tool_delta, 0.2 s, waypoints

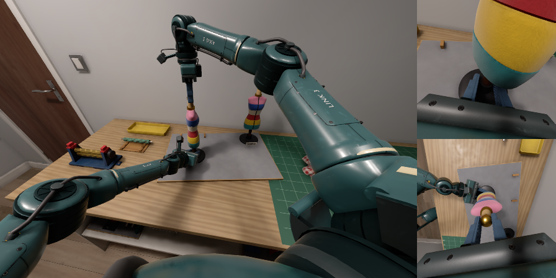R -70 202 521, 0 100 0, -16 0 99, 23. L -71 486 521, 33 47 82, 93 0 -37, 31. Base. Head -28 38. Camera 525, 0 61 79, 100 0 0

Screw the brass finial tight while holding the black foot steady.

R500500501500500554495 L500500500500500500489 B500500500
